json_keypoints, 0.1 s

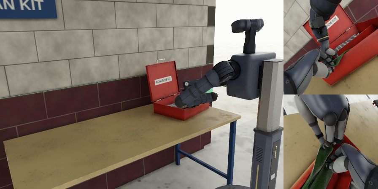R 547 38 54, 6 -27 -96, -36 89 -27, 0, tips 16 36 125, 18 51 126, 6 45 63, -10 43 56, -22 42 51. L 477 41 105, 48 5 -88, -87 -9 -48, 0, tips 16 -45 122, 20 -58 125, 4 -56 124, -13 -53 122, -28 -54 109. Base. Camera -775 1375 697, 80 -54 -25, -56 -82 -4
{"right": {"points": [540.0, 70.6, 169.7, 550.5, 29.0, 57.2, 543.3, 46.8, 51.7], "thumb": [15.6, 35.5, 125.4], "index": [17.5, 51.4, 125.7], "middle": [6.5, 45.2, 62.6], "ring": [-9.9, 43.4, 55.7], "little": [-21.9, 41.6, 50.6]}, "left": {"points": [419.8, 34.8, 210.6, 468.4, 39.9, 100.6, 485.9, 41.7, 110.2], "thumb": [15.7, -44.7, 121.9], "index": [20.4, -58.3, 125.3], "middle": [3.7, -55.9, 124.3], "ring": [-12.6, -52.7, 121.7], "little": [-28.0, -54.0, 109.4]}, "base": [0.0, 0.0, 0.000]}

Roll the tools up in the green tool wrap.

{"right": {"points": [539.7, 71.0, 169.2, 550.3, 29.4, 56.7, 543.0, 47.3, 51.2], "thumb": [16.7, 56.0, 117.8], "index": [19.8, 32.8, 117.7], "middle": [6.5, 44.8, 62.7], "ring": [-10.1, 43.7, 55.6], "little": [-21.5, 41.6, 50.5]}, "left": {"points": [419.7, 34.7, 210.6, 468.3, 39.8, 100.5, 485.8, 41.6, 110.2], "thumb": [16.3, -53.9, 118.2], "index": [20.0, -49.1, 122.1], "middle": [4.1, -53.8, 123.1], "ring": [-12.6, -53.3, 121.7], "little": [-28.0, -54.5, 109.4]}}
